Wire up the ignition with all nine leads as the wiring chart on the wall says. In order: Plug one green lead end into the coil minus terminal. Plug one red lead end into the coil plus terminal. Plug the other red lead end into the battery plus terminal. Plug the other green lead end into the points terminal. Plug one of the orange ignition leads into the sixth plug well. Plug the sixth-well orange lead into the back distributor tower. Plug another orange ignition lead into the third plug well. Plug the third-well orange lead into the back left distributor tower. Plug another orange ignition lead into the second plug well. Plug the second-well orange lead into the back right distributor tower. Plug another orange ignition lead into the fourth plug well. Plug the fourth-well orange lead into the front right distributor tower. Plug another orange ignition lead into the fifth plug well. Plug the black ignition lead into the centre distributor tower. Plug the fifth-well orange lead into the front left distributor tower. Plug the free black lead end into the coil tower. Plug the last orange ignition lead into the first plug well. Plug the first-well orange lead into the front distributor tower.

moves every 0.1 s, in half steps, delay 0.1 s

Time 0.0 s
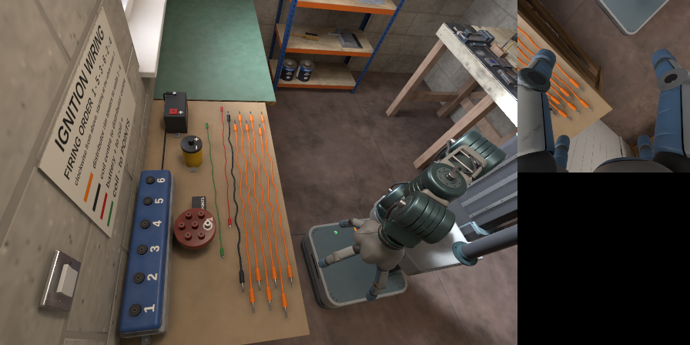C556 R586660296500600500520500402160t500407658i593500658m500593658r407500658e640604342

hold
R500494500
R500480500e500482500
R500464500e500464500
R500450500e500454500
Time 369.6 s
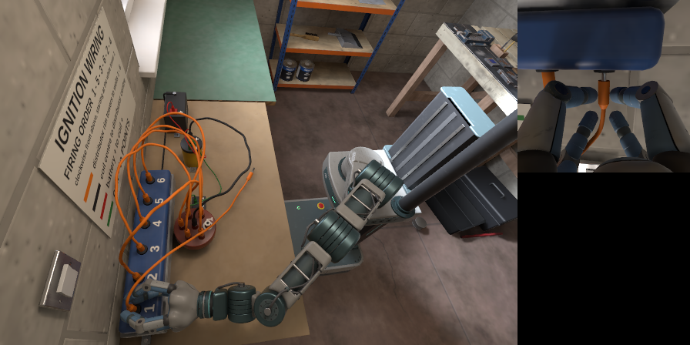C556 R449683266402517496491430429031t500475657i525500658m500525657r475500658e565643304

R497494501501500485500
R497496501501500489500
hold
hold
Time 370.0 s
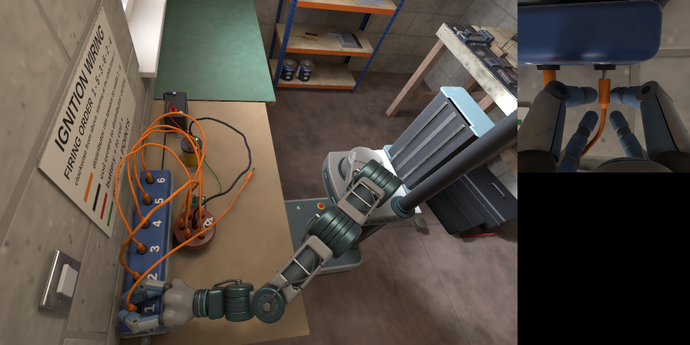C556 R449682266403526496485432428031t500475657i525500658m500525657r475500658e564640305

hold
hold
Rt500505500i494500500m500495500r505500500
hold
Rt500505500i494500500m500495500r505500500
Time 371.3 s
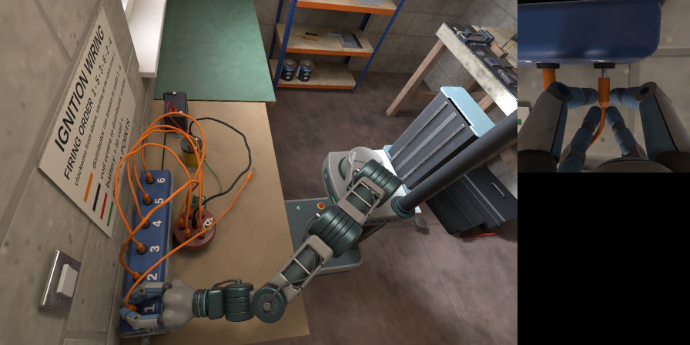C556 R449682266403525496485432429019t500477658i523500658m500515660r484500660e565640305

Rt500512495i482500492m500480488r522500488
Rt500522488i468500480m500466475r536500475
Rt500527483i460500471m500457465r544500464
R499506502501500498500m500459466
R499512502t500521488i467500478m500464472r538500471
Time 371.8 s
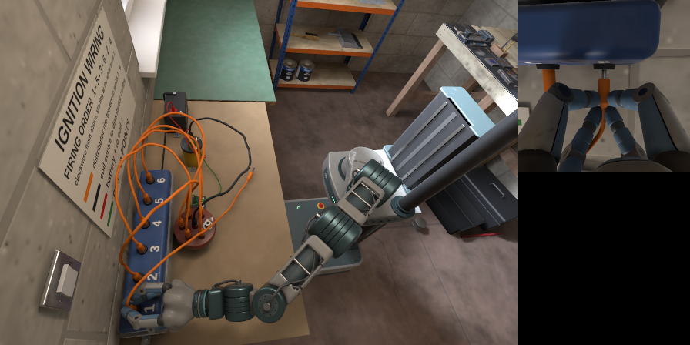C556 R449682266403526496485432429010t500482655i518500656m500511657r487500658e564640305

R497518501502500496500t500517491i472500483m500469478r534500477
R497526501t500513494i477500487m500474483r529500482
R497532501500500496500t500510496i483500491m500479487r524500486
R499538502t500506497i488500494m500484491r518500490
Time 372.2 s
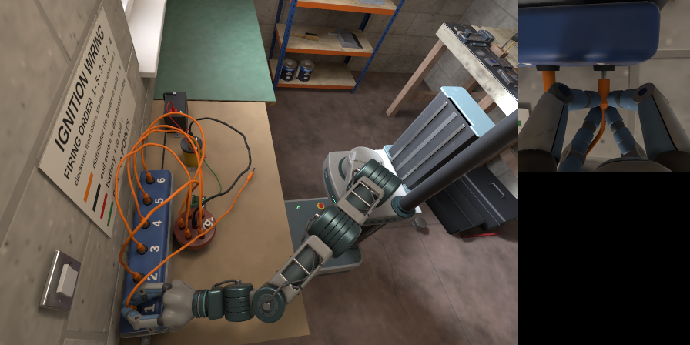C556 R449683266403526496485432429011t500482655i519500656m500512658r487500658e564641305

R497544501t500502499i494500497m500490495r512500494
R497534501t500502500i495500498m500492496r511500495
R497536501
R497536501
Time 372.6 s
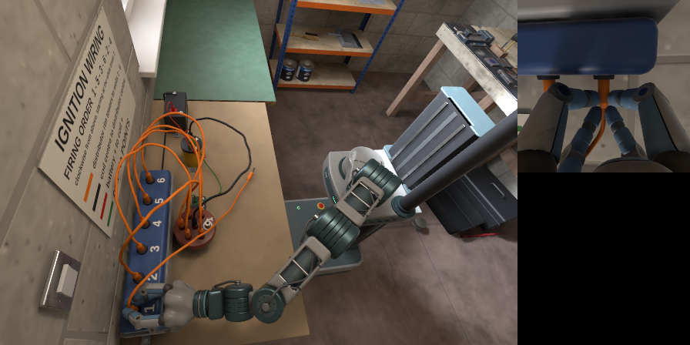C556 R449685266403525495485431429014t500481656i519500656m500513658r486500659e564643304

Rt500502499
hold
hold
R499518502t500501499i496500498m500492495r510500495
R500504500t500498501i501500500m500500498r501500497
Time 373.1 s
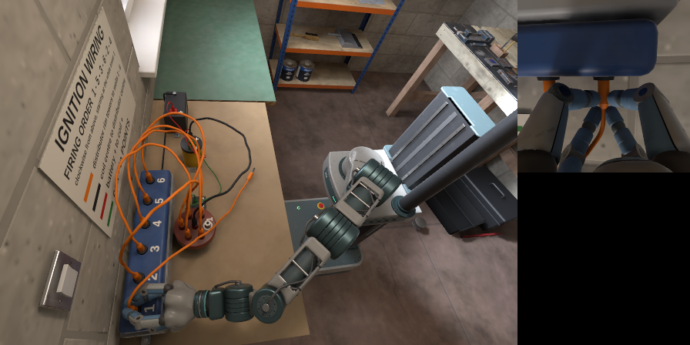C556 R449685266403526495485431429014t500481656i520500656m500514658r485500659e564643305

R500502500t500494501i505500501m500509499r492500498
Rt500494501i506500501m500512499r489500499
R502500501t500494501i506500501m500511499r489500499
R508492502t500498501m500506500r494500500
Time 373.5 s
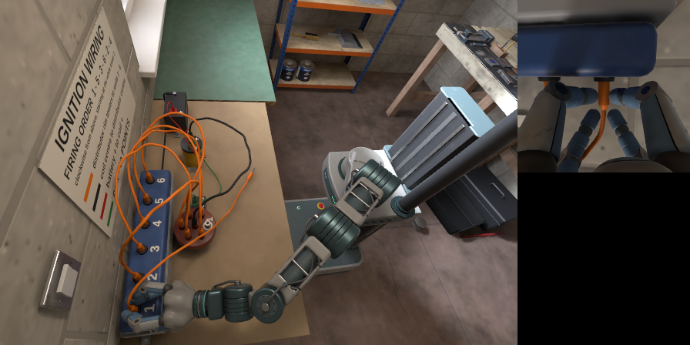C556 R449686266404528496483432429031t500474657i525500657m500524657r476500657e564641305

R532486502i501500500
R558480504
R589474505503500499500
R606474511504500495500e581428501
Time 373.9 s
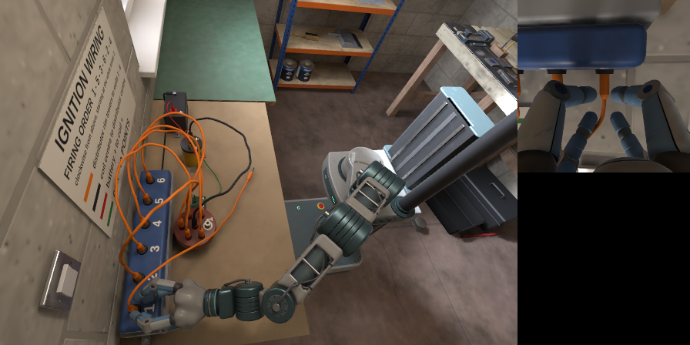C556 R460682267404528496484432428034t500474658i527500657m500527657r474500657e572632304

R617480521509498491500e587426509
R620488531511498487500e588424520
R619494539514496485500e585426527
R616496545516496481500e581430535
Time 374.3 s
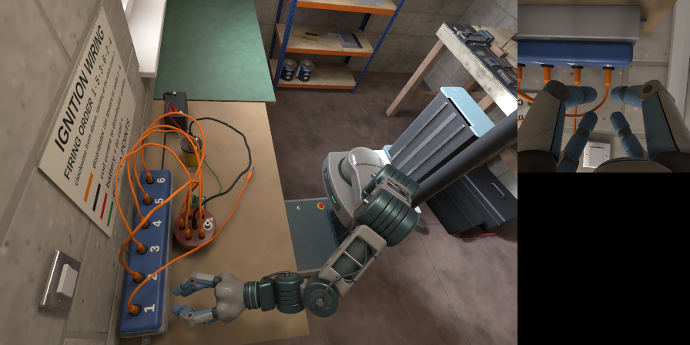C556 R484679272407535495481439423034t500474658i527500657m500527657r474500657e590616308

R613498552519494478500
R608502561520494476500
R601508571521490475500
R595510579523488471500
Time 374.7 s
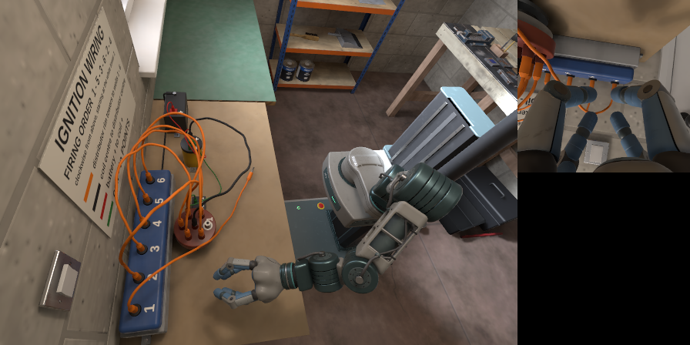C556 R507680284413550495478453415034t500474658i527500657m500527657r474500657e605602319

R585514590525486467500
R576518596525484466500
R566520603526482464500
R559522608526480464500
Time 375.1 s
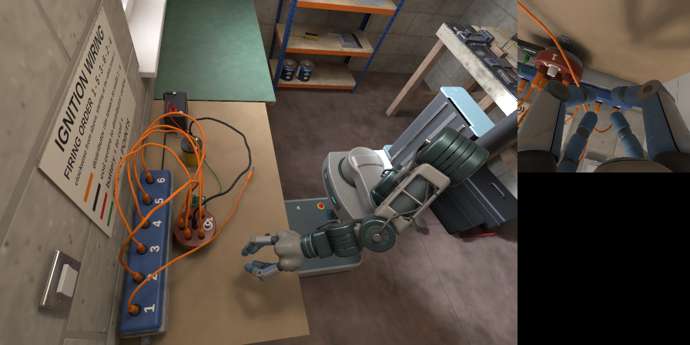C556 R524684303427568496480474406034t500474658i527500657m500527657r474500657e615592335

R547522614524476463500
R537522618523474462500e531490551
R523522622521474461500e517496528
R514520622518472462500e495500515
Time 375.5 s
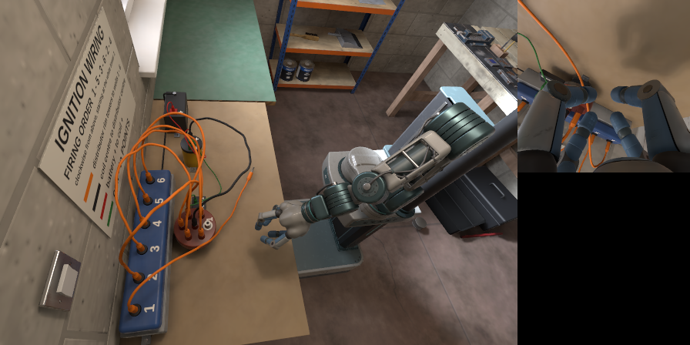C556 R533689327447585498493493400034t500474658i527500657m500527657r474500657e622590346

R500520624516472463500
R489522625515472465500
R482520625512472466500
R480522624510472465500
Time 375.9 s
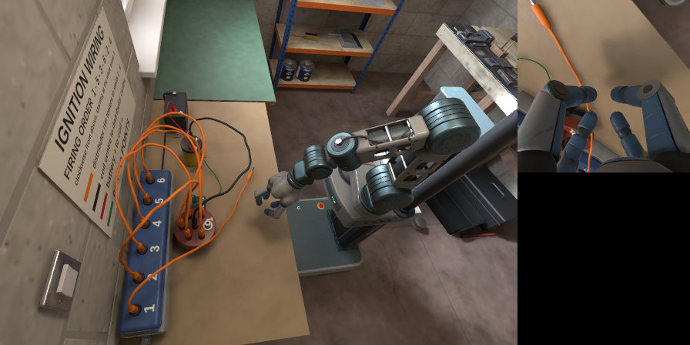C556 R533693353471596499513502401034t500474658i527500657m500527657r474500657e611590349

R473528620509472467500
R465538614506474469500
R456548601505478476500
R451556588503484479500
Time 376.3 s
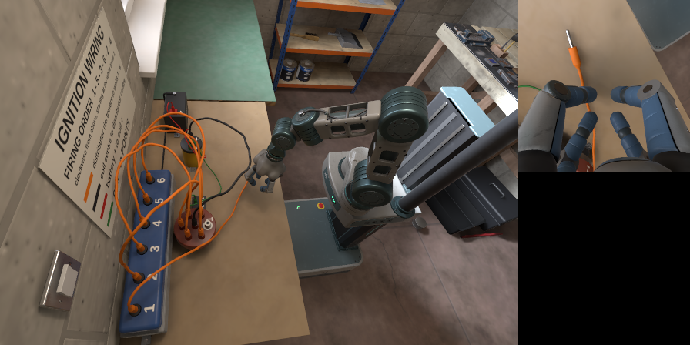C556 R526701376492600499531502405034t500474658i527500657m500527657r474500657e587593359

R455552565502488486500
R464540547502492492500
R480520524502496496500
hold
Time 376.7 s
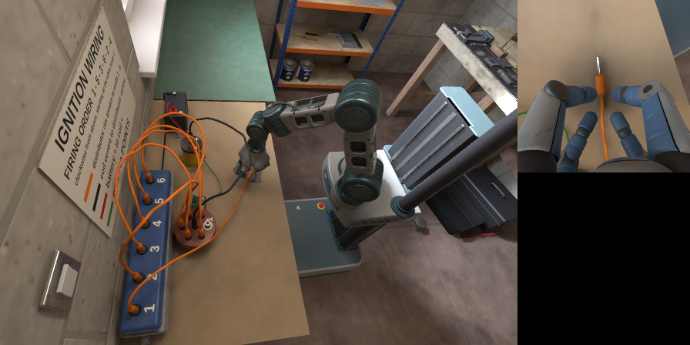C556 R519709387501600500537500407034t500474658i527500657m500527657r474500657e571598367

hold
R501500498
hold
R500512500500496500500
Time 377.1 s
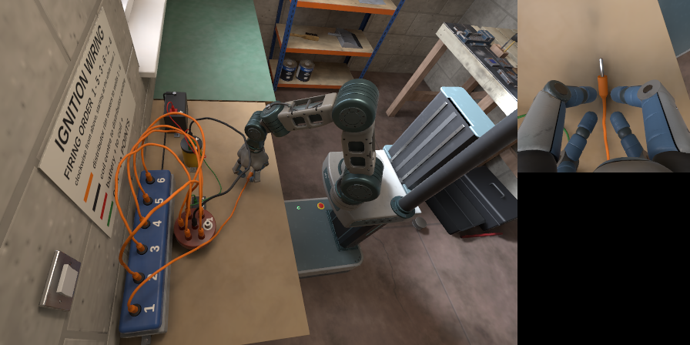C556 R519709387500600500537500407034t500474658i527500657m500527657r474500657e571598367

R501530498499490502500
R501540498499490502500e488520503
R501536498e488518503
R503528499502498501500
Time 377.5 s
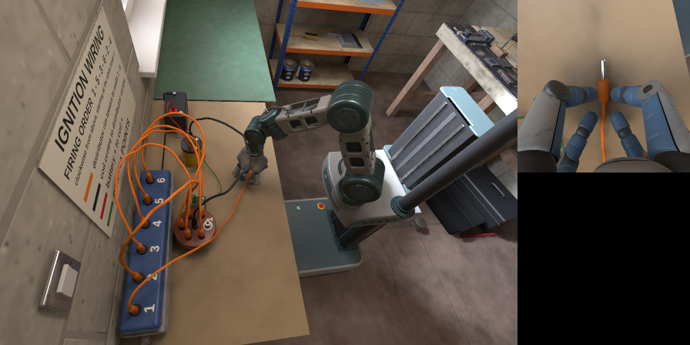C556 R519716386500600500542500409034t500474658i527500657m500527657r474500657e568601368

R500522500
R500516500
hold
hold
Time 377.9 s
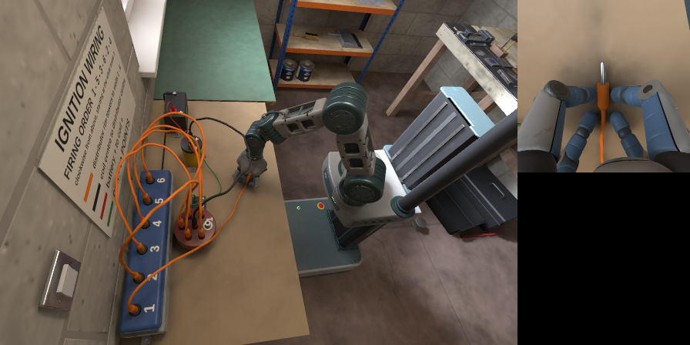C556 R519719386499600501543501410034t500474658i526500657m500527657r474500657e567602368

Rt500505500i496500500m500496500r504500500
hold
Rt500506499i496500500m500496500
Rt500501499i496500500m500496500r504500500
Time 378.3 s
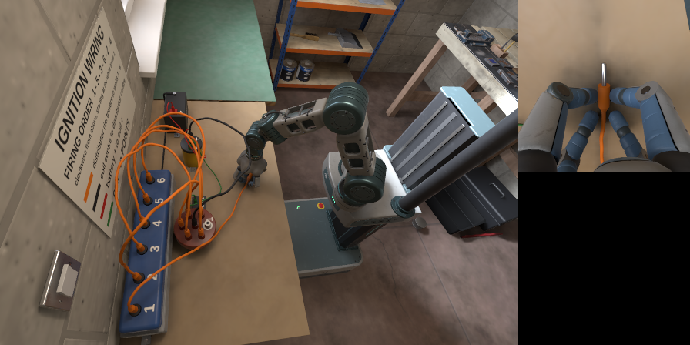C556 R519719387499600501543501410026t500478658i524500657m500523657r477500657e567602368

Ri501500500m500496500r504500500
Rt500499500i501500500m500496500r504500500
Rm500496500r504500500
Rm500496500r504500500
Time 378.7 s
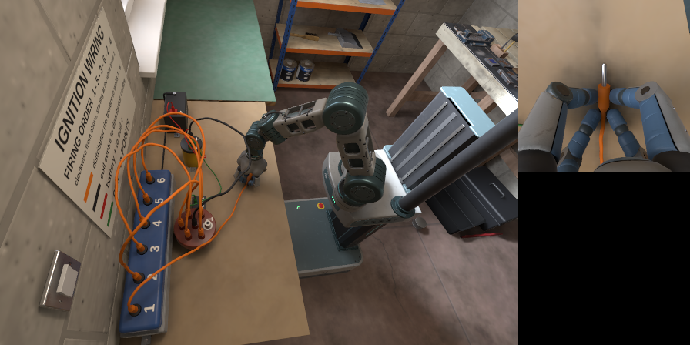C556 R520719386500600501543501410023t500477657i523500657m500519657r481500657e567602368

Rm500496500r504500500
Rm500496500r504500500
Rm500496500r505500500
Rm500495500r502500500
Rt500501500i499500500m500498499r502500499
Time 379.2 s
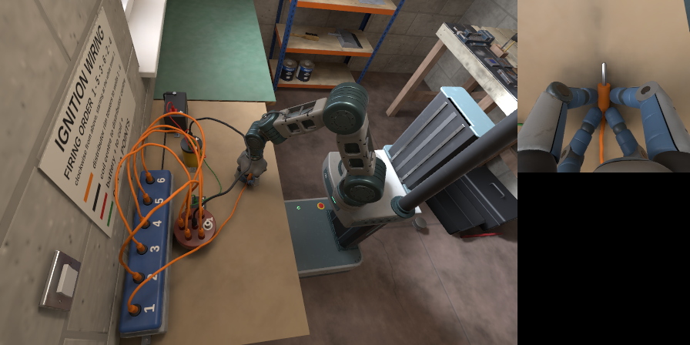C556 R519719386499600500543501410020t500477658i524500657m500516658r484500658e567602368

Rt500509496i486500494m500486492r514500492
Rt500517491i475500486m500475484r526500484
Rt500521488i469500481m500468478r532500478
hold
